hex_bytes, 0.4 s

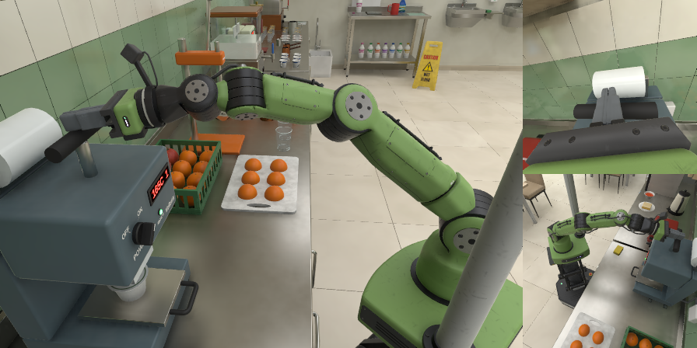R -324 227 538, -99 13 -7, -6 1 100, 0. Camera 733, -1 53 85, 100 2 0

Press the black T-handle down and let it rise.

8108734208105D67FA9B4
